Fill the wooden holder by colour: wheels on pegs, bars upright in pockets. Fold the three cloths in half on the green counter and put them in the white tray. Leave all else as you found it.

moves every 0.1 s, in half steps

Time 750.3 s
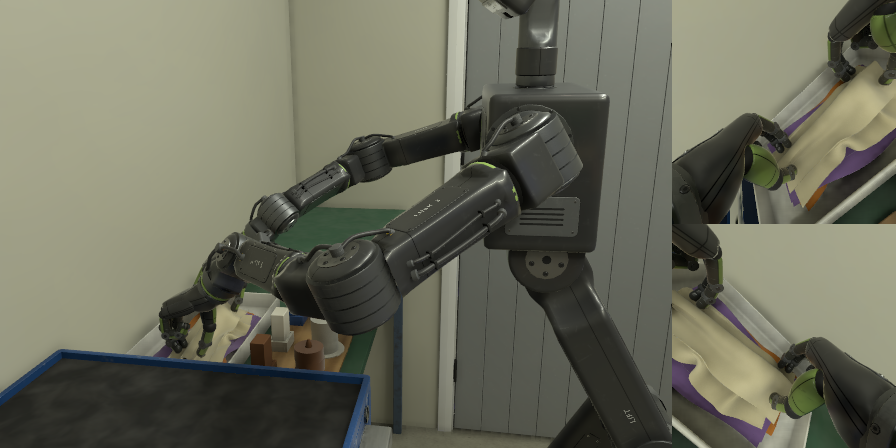C516 R435625534489599501401489501038t515520624i523574625m506574625r490540566l479539560e516563590 L431626487490599504592511463025t515474625i523433625m506433625r490459566l479460559e502568413

R502510502 L502512500
R504504502 L502506502
L502502502
L502500502
hold
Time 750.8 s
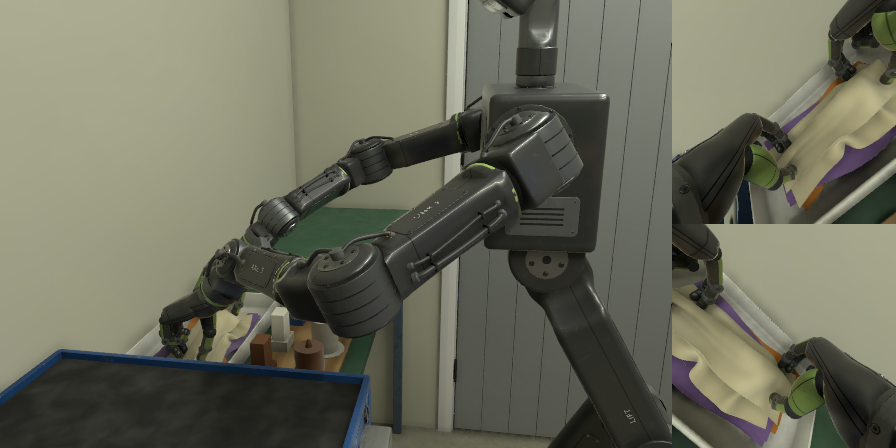C516 R435627534489599501401489501039t515520624i523574625m506574625r490540566l479539560e516564590 L431629487490599504592511463025t515474625i523433625m506433625r490459566l479460559e502569413

R502498500 L502500500
L502500500
R502500500
Rt500499501 L502500502
hold
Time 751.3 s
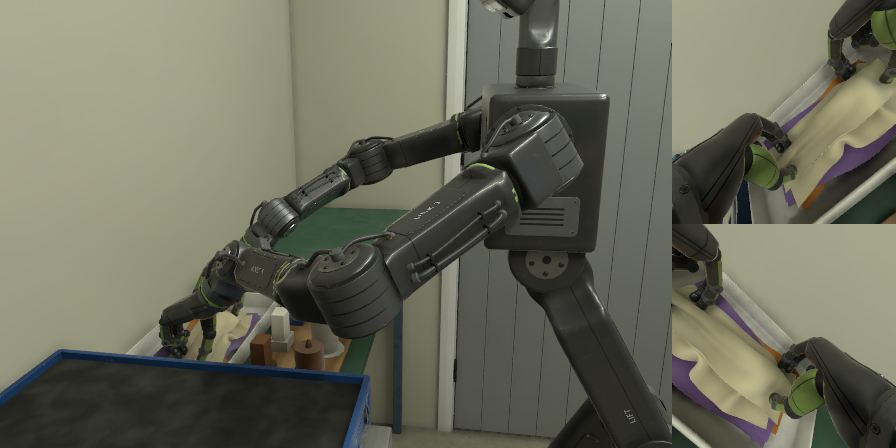C516 R435627534489599501401489501039t515520624i523573625m506574625r490540566l479539560e516564589 L431629487490599504592511463025t515474625i523433625m506433625r490459566l479460559e502569413

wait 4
R502500502t500500499 L502500500
Lt500499500
hold
hold
L502500502
Lt500500499
Rt499501500
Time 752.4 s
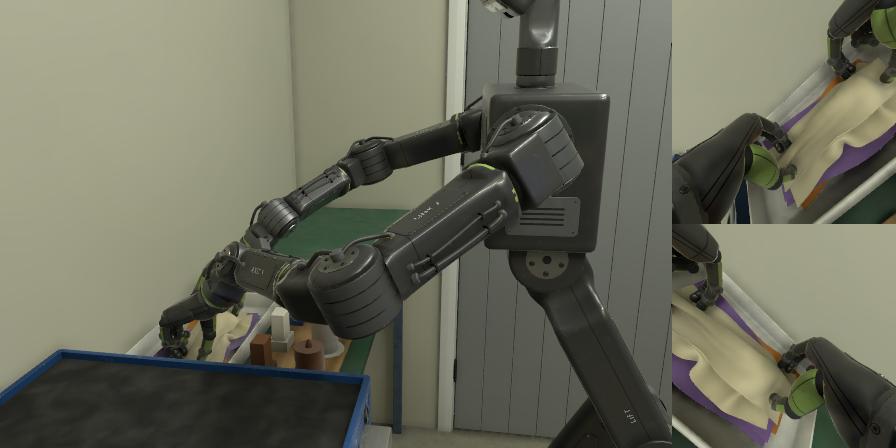C516 R435627534489599501401489501039t515519624i523573625m506574625r490540566l479539560e516564589 L431630487490599504592511463025t515473624i523433625m506433625r490459566l479460559e502570414

hold
hold
Rt500493500i501508500m500506500 Lt500507500i500493500m500493500
R504500500t500488500i501513500m500509500 L502500500t500520500i500483500m500482500
R506500500t500487500i500513500 Lt500523500
R508500499t500490500i500505500 Lt500522500
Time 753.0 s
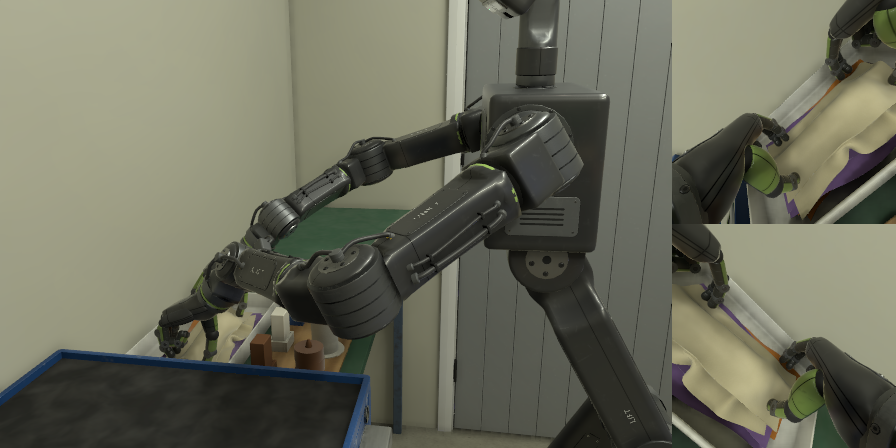C516 R436627534489599501401489501059t515510624i524586625m507582625r490540566l479539560e516564589 L431630487490599505592511463056t515488624i523418626m506418625r490459566l479460559e502570414

R510500499t500493500i499499500 Lt500517499m500495500
R510500499 Lm500497500
R508500501t499498500i500498500 Lt499504500m500500499
R508500499t499499500 Lt500490501i500504500m500504499r500500499
R508502499t499500500 Lt500478500i500508500m500509499r500500497l500500498
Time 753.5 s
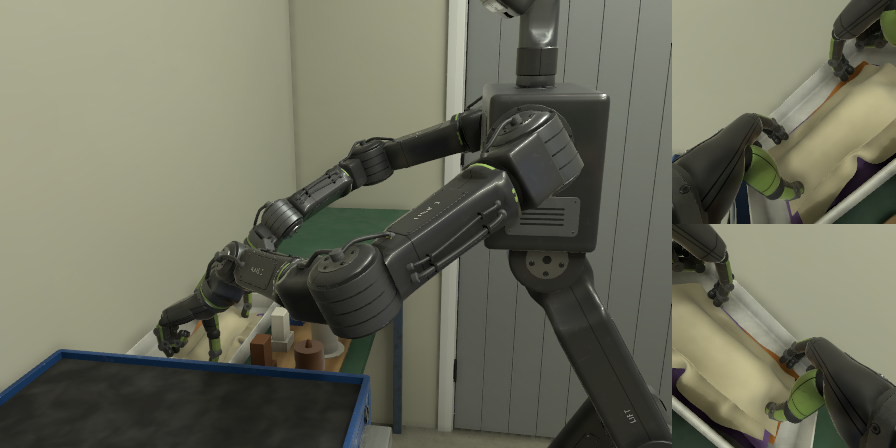C516 R437627533489599501401489501061t515507624i524584625m507583625r490540566l479539560e516565590 L431630487490599504592511463063t516495624i523418625m506417624r490459566l479460559e502569414

Rt499500500 Lt501469497i499513499m500513498
Rt499501500 L502500500t501476497r500500497l500500497
Lt500488498i500509499m500509499r500500497
Rt500501500 L502498502t499499501m500506501r500500497l501499498
R502498502t500502500 Lt499503501r500500497l501499498
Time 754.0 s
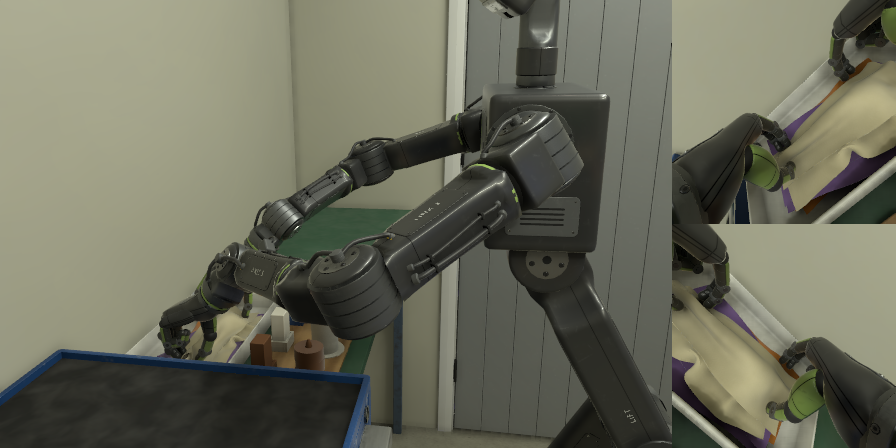C516 R438628533490599501401490501060t515508624i524584625m507583625r490540566l479539560e517565590 L431630487490599504592511463023t516470622i523432624m506432624r490460561l479460555e502570414

L502500502t499504501r500500497l500499498
Rt500502501 Lt500503501i500501501m500501501l500500498
Rt500502501 Lt500503501r500499499
Rt500503501 Lt500504501r500499501l500500501
Rt500503500 Lt500503501i500501500m500501500r500499502
Lr499500503l500501503
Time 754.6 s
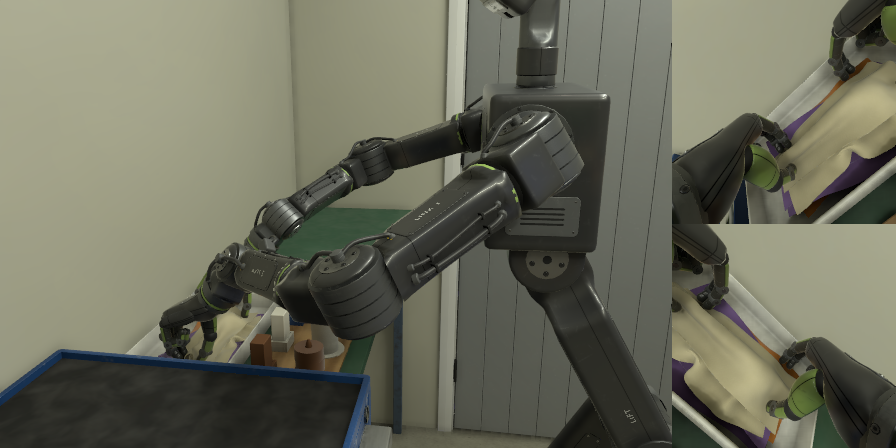C516 R438627533490599501401490501058t515510625i524584625m507583625r490540566l479539560e517565590 L431630487490599504592511463024t516473623i523434625m506434625r490459560l478459555e502570414

R498500502
R494500502 Lr500501503l500501502
R492500501t500502500
R492498501 Ll501500501
R492498503 Lr500500501l501500501
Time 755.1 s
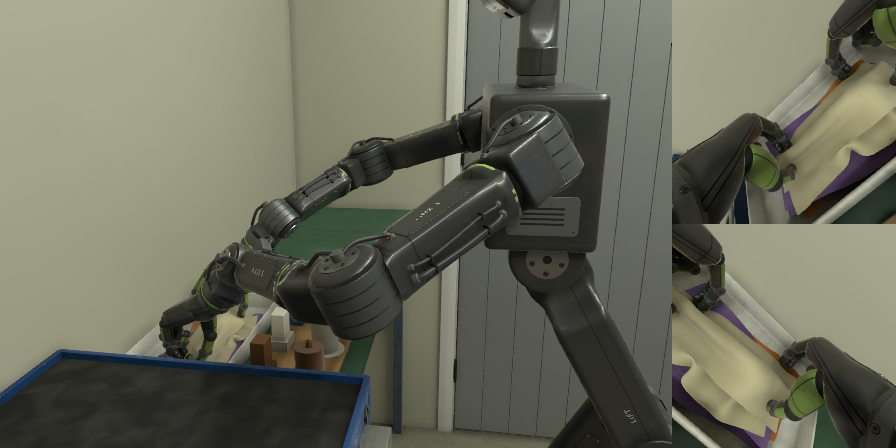C516 R436627534490599501401490501058t515510625i524584625m507583625r490540566l479539560e516565589 L431630487490599504592511463024t516473623i523434625m506434625r490460563l478461557e502570414

R492498503t500502499
R492498503 Lt500503501l500500501
R490498503 Lr500500501
R492498501
R492498501
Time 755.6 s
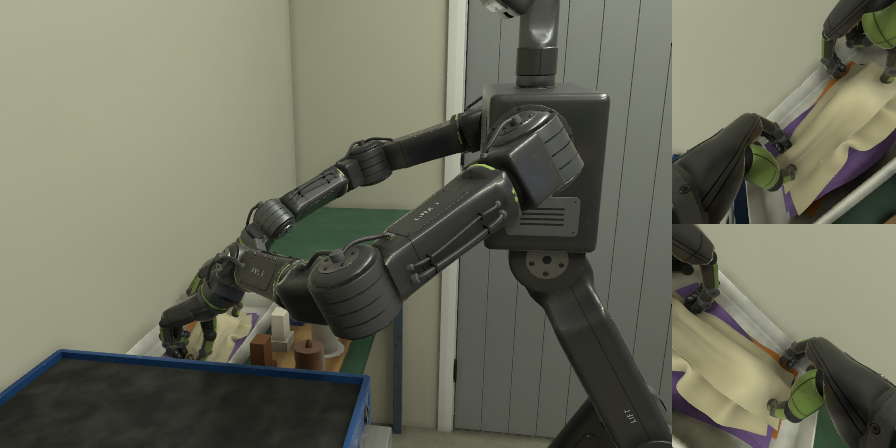C516 R433627534490599501401490501057t515511624i524584625m507583625r490540566l479539560e515565588 L431630487490599504592511463024t515473624i523434625m506434625r490460565l479461558e502570414

R492500501 Lt500502500
R492498501t500500501
hold
Rt500500501
R502500502
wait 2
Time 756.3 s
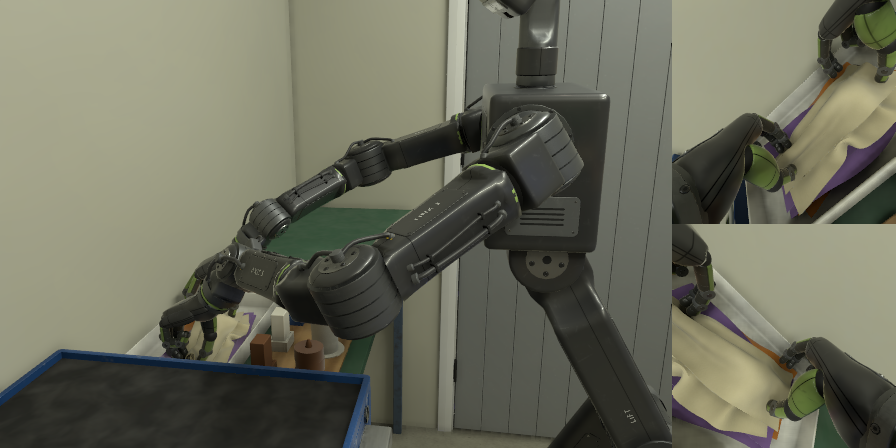C516 R431627534489599501401489501058t515510625i524584625m507583625r490540566l479539560e515564587 L431630487490599504592511463024t515473624i523434625m506434625r490460565l479461558e502570414

L502500502497500492500
Rt500500499 L500500502493500483500
L498500504491500481500
L498500504491500481500
hold
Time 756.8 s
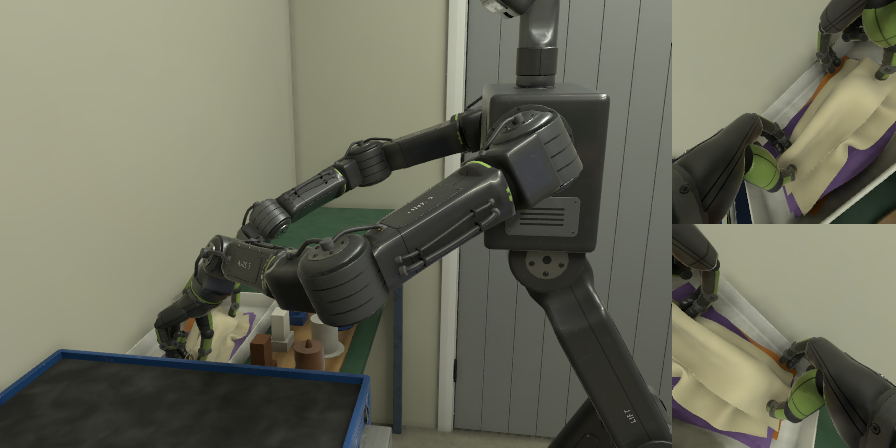C516 R431628534490599501401490501058t515510624i524584625m507583625r490540566l479539560e515565587 L431631487503600499593497463025t515474624i523434625m506434625r490460565l479461558e498567418

L502498502498500496500
hold
hold
Rt500501501
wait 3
Lt498511500
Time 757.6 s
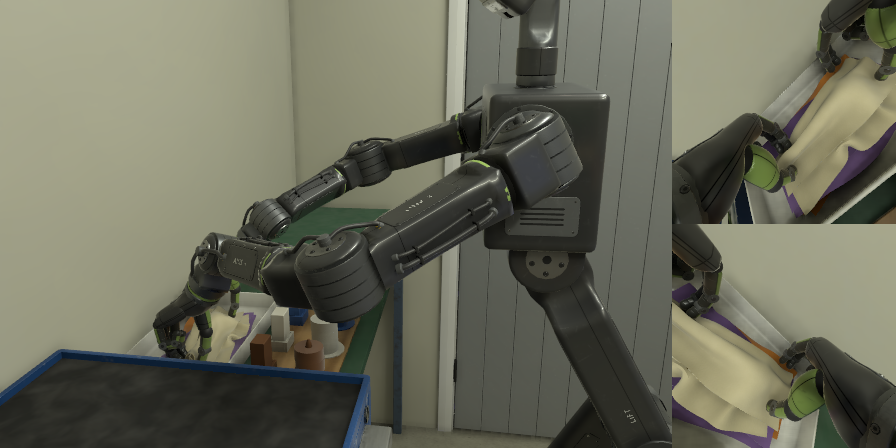C516 R431627534490599501401490501058t515510625i524584625m507583625r490540566l479539560e515564587 L431630488505600498593495463025t515475624i523434625m506434625r490460565l479461558e498567419

Lt497521500
hold
hold
Lt499505500
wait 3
Rt500501499
hold
hold
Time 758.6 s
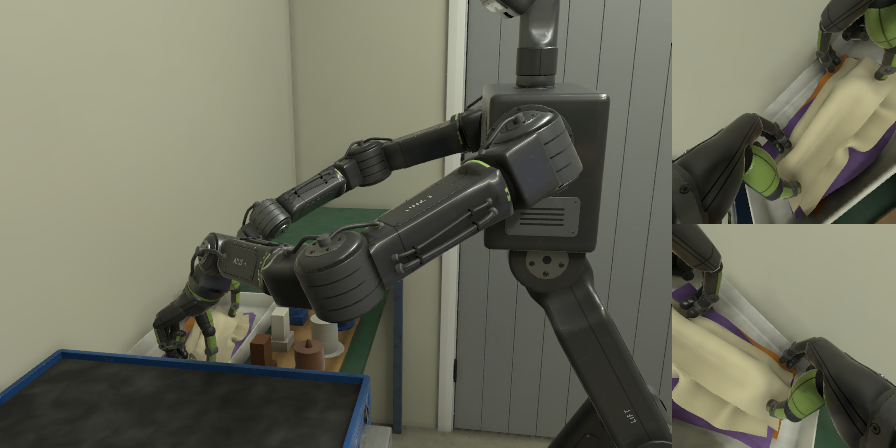C516 R431627534490599501401490501058t515510624i524584625m507583625r490540566l479539560e515564587 L431630488505600498593495463046t512495624i523434625m506434625r490460565l479461558e498567419

hold
L504498500503500510500
L506498498507500519500
Rt500501501 L506496498505500514500
hold
